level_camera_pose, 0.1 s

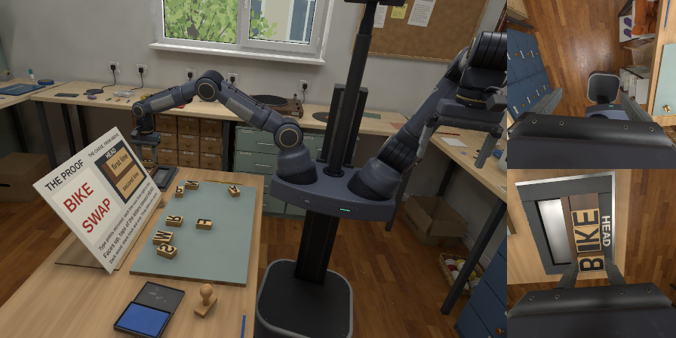R -411 604 1210, 0 100 0, -100 0 6, 49. L 464 252 628, 0 100 0, -96 0 28, 110. Base. Camera 667, 4 45 89, 100 -8 0
R397651553500600500400500506049 L616563407500600500404500528110 B500500500

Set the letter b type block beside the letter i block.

R398653552500600500400500506046
